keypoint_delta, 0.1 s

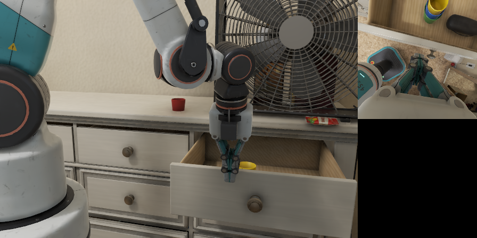R 118 271 686, 7 97 24, 96 0 -26, 0. Camera 415, 0 22 98, 100 0 0

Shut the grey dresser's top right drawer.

R507535500503499506503499506
